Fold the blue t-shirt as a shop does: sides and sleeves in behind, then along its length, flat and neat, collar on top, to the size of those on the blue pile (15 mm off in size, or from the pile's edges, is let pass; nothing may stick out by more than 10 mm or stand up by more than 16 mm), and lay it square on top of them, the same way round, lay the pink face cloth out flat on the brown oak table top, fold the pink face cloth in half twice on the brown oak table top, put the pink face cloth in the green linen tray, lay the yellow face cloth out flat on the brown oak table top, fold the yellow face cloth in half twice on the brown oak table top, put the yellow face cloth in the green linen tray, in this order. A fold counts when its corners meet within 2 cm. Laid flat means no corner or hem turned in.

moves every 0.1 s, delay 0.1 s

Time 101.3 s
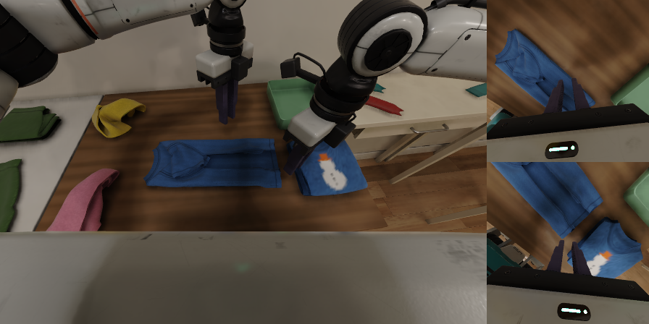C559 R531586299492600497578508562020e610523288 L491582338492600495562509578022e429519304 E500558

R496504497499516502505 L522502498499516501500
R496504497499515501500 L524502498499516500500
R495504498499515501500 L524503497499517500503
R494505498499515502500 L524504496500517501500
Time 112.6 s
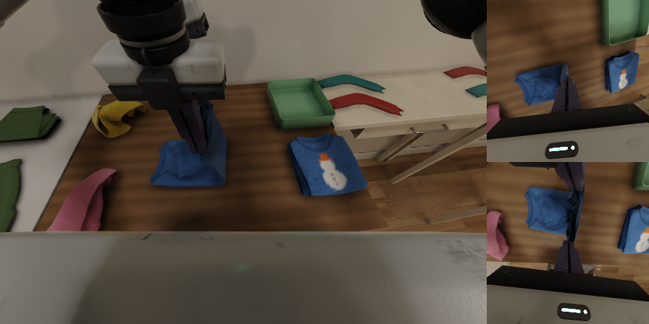C559 R480564298501600500600499502003e554504301 L479564331525597493597475503004e403521295 E500558

hold
hold
hold
hold
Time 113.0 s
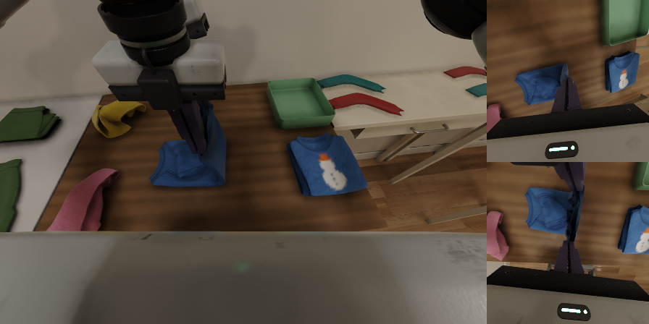C559 R480564298500600500600500502003e554504301 L479564331525597493597476503004e403521295 E500558

hold
L501499501 B500500501
B500500503
R501500501 L502500500 B500500504
R502500501500501500500 L503500500500501500500 B500500506
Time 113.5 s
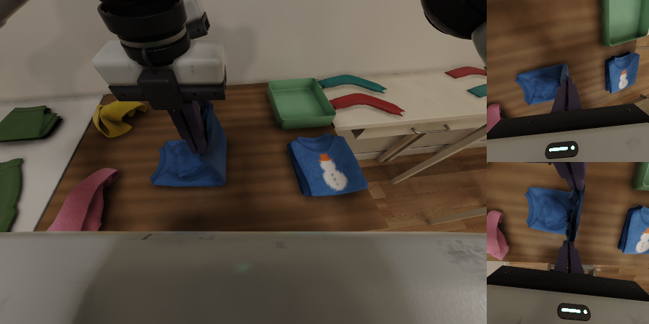C559 R480564298500600500600500502003e554504300 L479563332525597493597476503004e403521296 E500558

R503500501 L504500501 B500500508
R504500500500501500500 L505500501500501500500 B500500510
R505500501500502500500 L506500501 B500500511
R505500502500502500500 L507500501500502499500 B500500512
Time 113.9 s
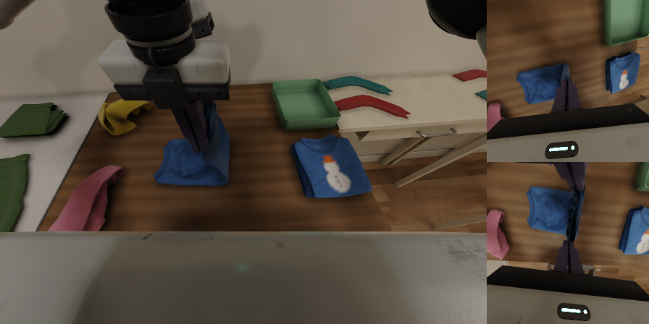C559 R481564298500600500600500500003e556504300 L481563332524597493597476502004e405521297 E500558

R506500502500502500500 L509500502500503499500e507496503 B500500514
R507500501500502500500 L510500502500503500500 B500500516
R508500501500503499500 L511500501501502500500 B500500517
R509500502500503499500 L513500501501503500500 B500500518
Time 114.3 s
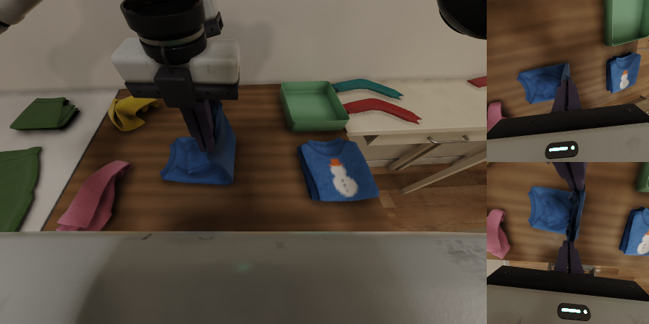C559 R484564299500600500600500496003e559504301 L486564332524597492597476498004e409519298 E500558

R510500502500503500500 L513500502500503500500 B500500519
R511500502500504500500e512497499 L515500502500503500500 B500500521
R511499502500504500500e511496498 L516500501500504499500 B500500522
R511499501500504500500 L516500501500504499500 B500500522
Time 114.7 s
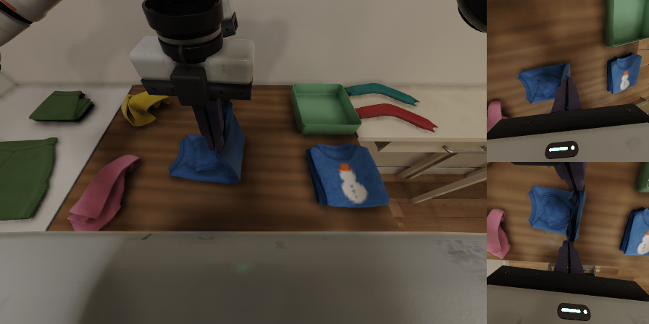C559 R489564300500600501600500491003e563504300 L491564333523597491597476493004e415519301 E500558

R512500501499504500500 L517500501500504500500 B500500522
R513500502499504500500 L518500501500504500500 B500500523
R513500501500504499500 L518500501500504500500 B500500524
R513500501500505499500 L518500500501505500500 B500500524
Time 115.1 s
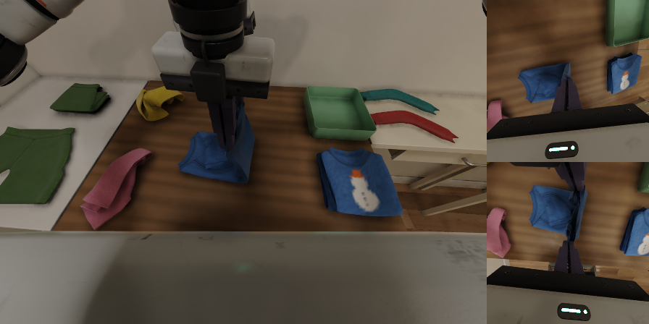C559 R495563301500600500599500484003e569504300 L500563334523597489596476486004e423519303 E500558

R514500501500505500500 L519500500501505499500 B500500523
R515500500500504500500 L520499500500504499500 B500500523
R514500500500504500500 L520500499500504500500e519494502 B500500524
R513500500500505499500 L519500498500505500500e520494502 B500500523
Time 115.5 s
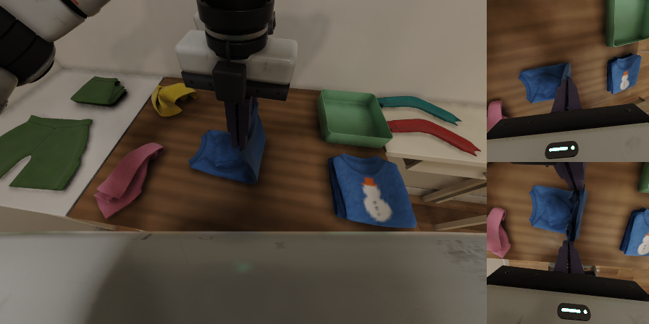C559 R501563301500600500597500477003e576504299 L509563333522597488595476479004e432518304 E500558

R513500500500505499500 L518500498500505500500 B500500522
R514500500500504500500 L518500498500504500500 B500500522
R514500499500504500500 L518500498500504499500 B500500522
R513500499500504500500 L518500498500504499500 B500500521
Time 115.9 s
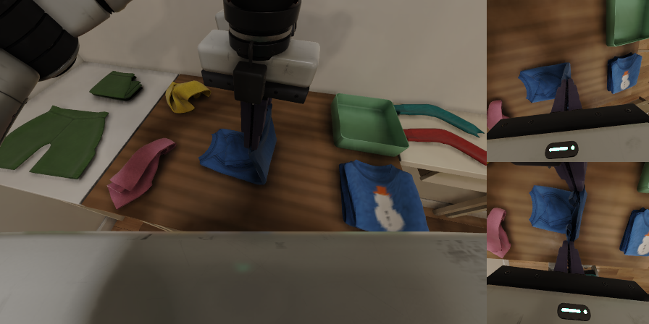C559 R507564301500600500595500470003e582504298 L517563332521597486593475472004e440517305 E500558

R512500499500504499500 L517500498500504500500 B500500519
R512500499500504499500 L517500497501504500500 B500500518
R512500499500504500500 L516500497501504500500 B500500517
R511500498500504500500 L515500497500504500500 B500500515
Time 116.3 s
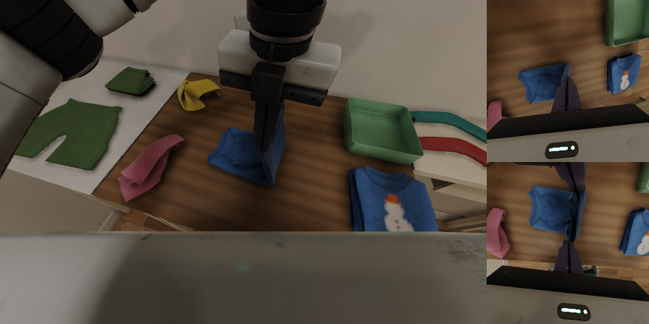C559 R512564300500600501594500465003e586504296 L523564331520597485591476467004e447517305 E500558

R510500498499503500500 L514500497500503500500 B500500514
R509500499499503500500 L512500497500503499500 B500500513
R508500499500503500500 L511500497500503499500 B500500511
R507500498500503499500 L510500498500502500500 B500500509
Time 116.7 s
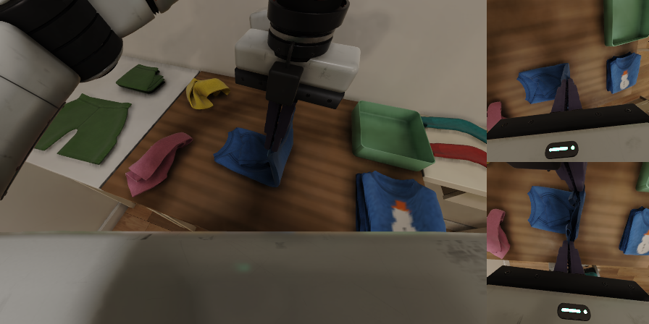C559 R516564300500600500592500460003e590505295 L529564330520597484589475462004e453517304 E500558

R506500498 L509500498500502500500 B500500508
R505500499500502500500 L507500498500502500500 B500500506
R504500500 L506500498 B500500504
R504500499500501500500 L505499499500501500500
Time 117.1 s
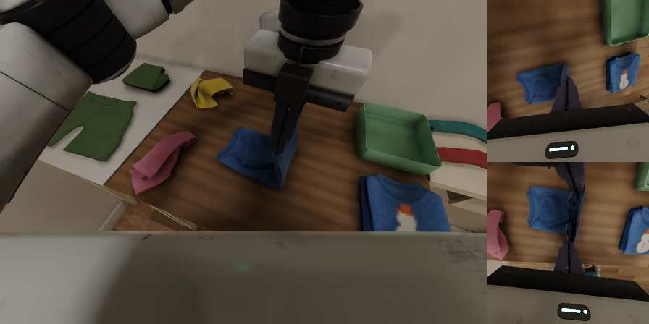C559 R519564299500600500590500457003e593505294 L533564329519597483588476460004e457517303 E500558

R503500499 L504500499
R502500500500501500500 L503500499500501500500
R501500500 L502500500
hold
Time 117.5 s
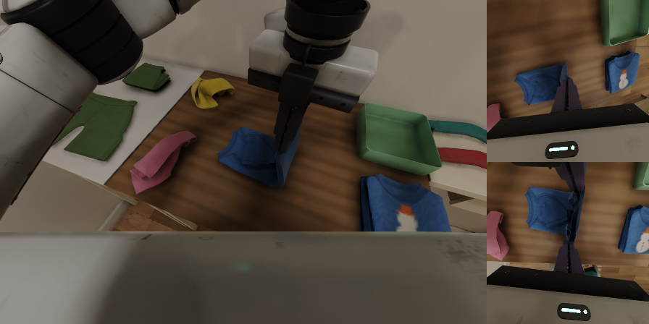C559 R520564299500600500590500455003e594505294 L535564329519597483588476458004e459517302 E500558

hold
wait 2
R492502504499500497500 L492502504499500498500
R484504508497500495500 L483504508498500496500
R480506509497500494500 L479505510497500495500
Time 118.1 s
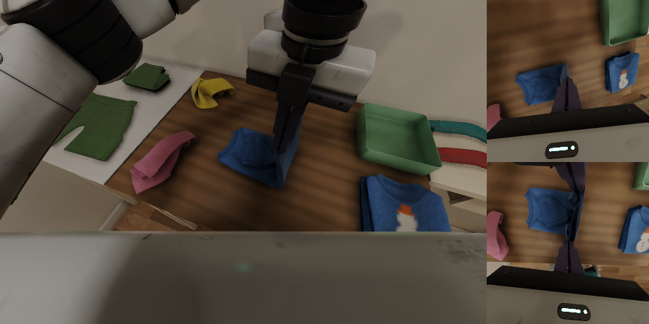C559 R518564299502600500589498455003e591505295 L533564329519597483587475458004e458517303 E500558

R482506509498500494500 L481506509497500495500
R483506508498499494500 L484507508498500495500
R483507508497499495500 L483508508498500495500
R484509508498500495500 L483509508498500495500
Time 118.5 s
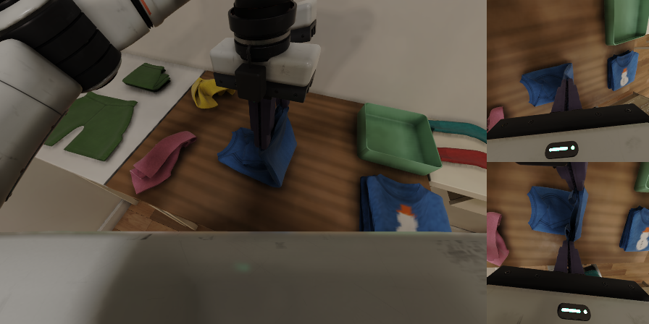C559 R509567304512599494589486456003e574505300 L524567334528594479585466459004e445523306 E500558

R485510508498500495500 L484509508498500496500
R485511507498500496500 L485511507498500496500
R485512507498500496500 L485512507498499496500
R485514508499500496500 L485514507497499496500e485509500
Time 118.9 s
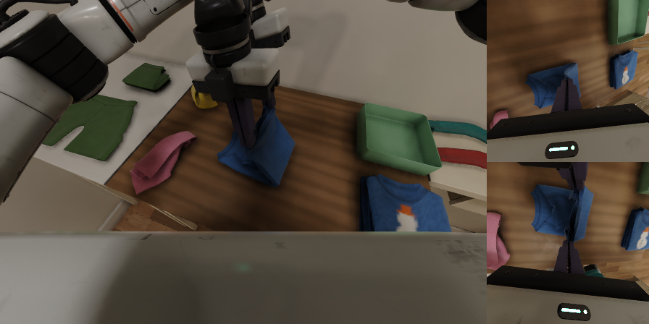C559 R503571307519598491588479457003e565507302 L518571337533591477583460461004e439527306 E500558

R486515507499500496500 L486515507498500495500
R487515507498500496500 L487516507498500495500
R487516506498500496500 L488516506498500496500
R488517506499500497500 L489516506498500497500
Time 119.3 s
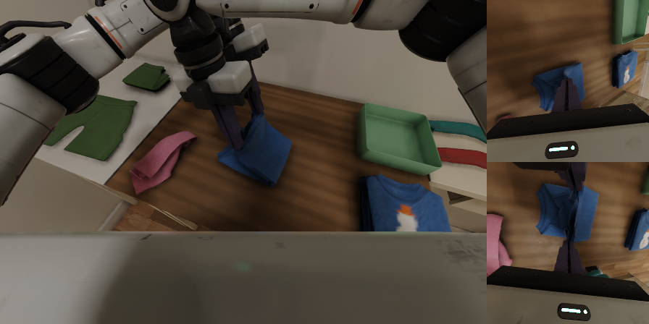C559 R497577310525596487586472457003e554511303 L512577340540588474580453463004e433533306 E500558

R489517505500500498500 L489517505499500498500
R490518505500500499500 L490518505
R490519505499499499500 L490519505500500499500
R491519505 L491519505
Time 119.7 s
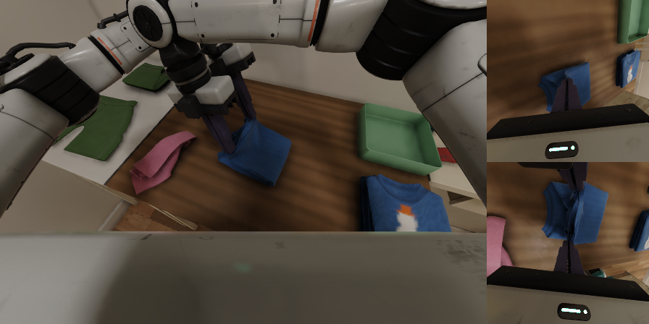C559 R491586312529595486585468458003e543518302 L506586343543586472578449463004e429539305 E500558

R491520504500500499500e486510498 L492520504499500498500
R492521503e487509498 L493521504
R494520503500500499500 L493520503
R497512502 L496512502
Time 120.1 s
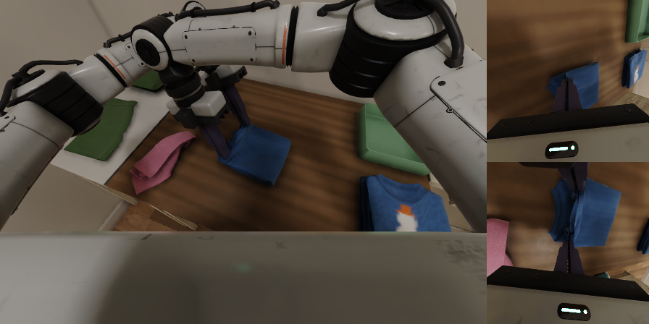C559 R488594314530594485584466459003e539521302 L503594344544585471577447464004e428543304 E500558

hold
hold
hold
L500500500500500499500
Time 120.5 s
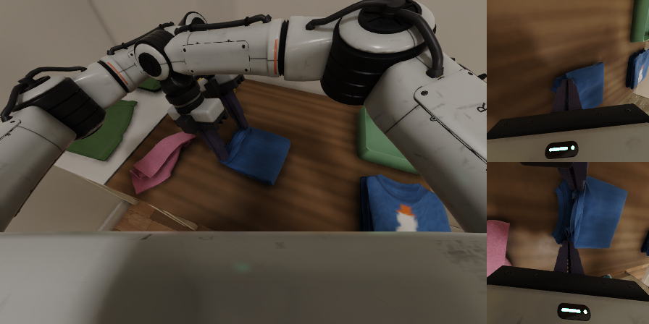C559 R487597315531594485584466459003e537523302 L502597345544585471577448464004e427544304 E500558

hold
hold
hold
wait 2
R498502501 L498501501
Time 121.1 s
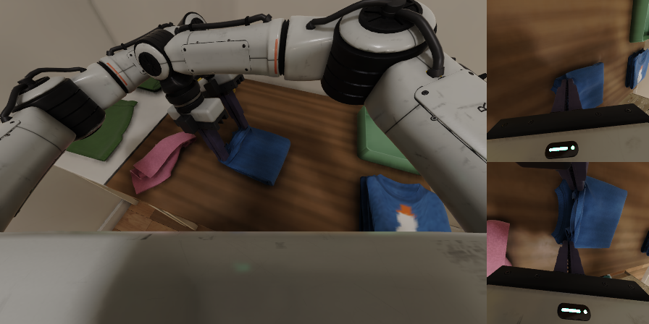C559 R487597315531594485584466459003e537523301 L502597345545585471577447464004e427545304 E500558

R497503501 L497503501
R497504501 L497504501
R497503502500500500510 L497503502500499500510
R498501501500500500505 L498501501500499500505
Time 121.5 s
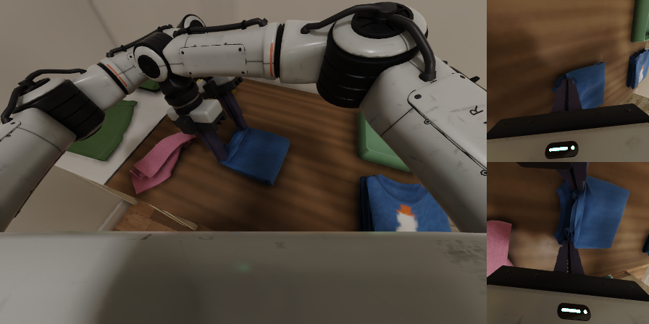C559 R486598315531594485584466459003e536524301 L501598345545585471577447464004e427545303 E500558

R499500500500500500511 L500500500500500500510
R500500500
L500499500
hold
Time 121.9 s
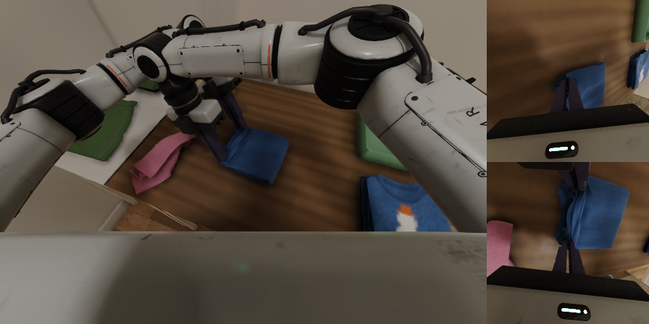C559 R486599315531594485584466459006e535524301 L501599345545585472577447464011e427545303 E500558

hold
hold
R500499500
R497497501500500501500 L497498502
R494495503501500502500 L494496503
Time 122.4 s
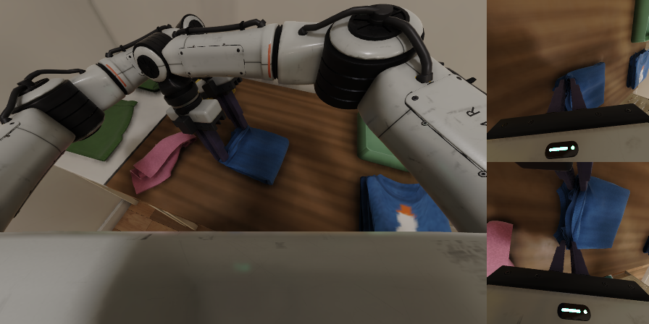C559 R486598315531594485584466459014e535524301 L500598345545585472577447464014e427545303 E500558

R493495504501500502500 L493495504
R493494503501500502500 L494494503
R496489502502500504500 L496488501501500502500
R500483500503500505500 L499483500501500504500e501485502
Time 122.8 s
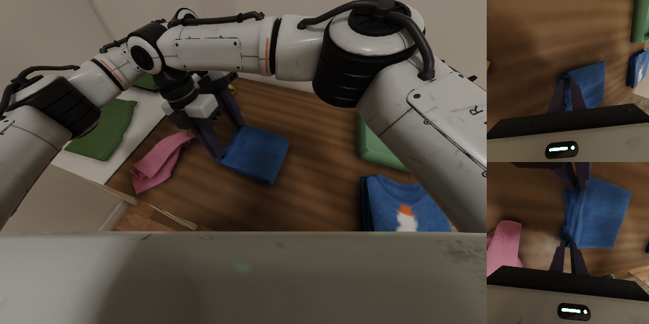C559 R483595317526596487586471458014e536522301 L498595347544585472577448464014e426543304 E500558

R502480499503500506500 L501480500502500504500
R503480499503500506503 L503480499502501504503
R510484495503500507500 L510484494503501506500
R519487491503500508504e542486505 L520487490504500508504
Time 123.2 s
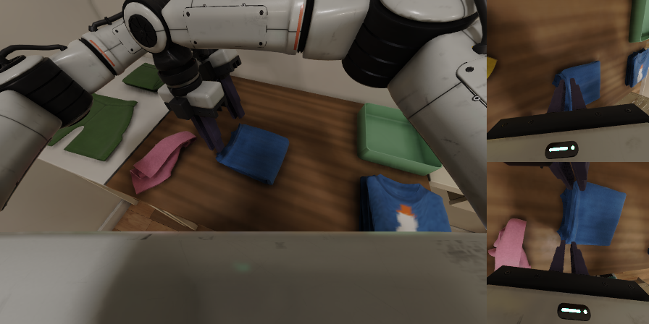C559 R484587316518598492588480457014e543518302 L499587346539588474580454462014e427538304 E500558

R523488489503500508500e546485502 L524489489504500509500
R523489488503500508500e545490500 L523489489504501509500
R523489489503500508500 L522489489504500509500
R522490490503501507500 L521490489503500508500
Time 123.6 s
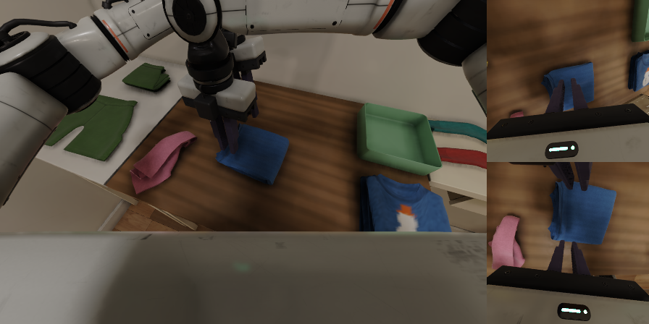C559 R494582311505600498590494456018e562512303 L509582341526594480585468459018e434531306 E500558

R513494493502501504500 L513493494502500505500
R503498498500500501503 L504498499501500502503
hold
hold
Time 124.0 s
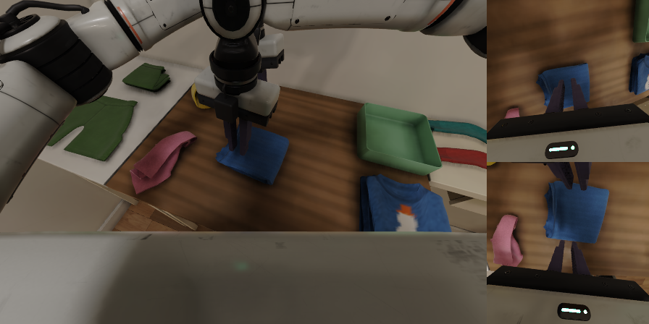C559 R498580309500600500590500456020e573511302 L513580339520597483587475458018e441528306 E500558

R501500500
L500500499
hold
hold
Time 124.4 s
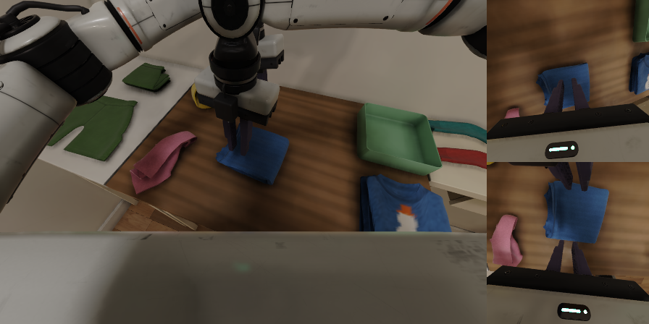C559 R498580309500600500590500456021e573511302 L513580339520596483587474458021e441528306 E500558

hold
R503509498500500500514 L503509500503500503514
R505518496500500500528 L507518500507500507529
R507521496 L509521500508500509500
R507520496500500500535 L508520500508500509540e515496499
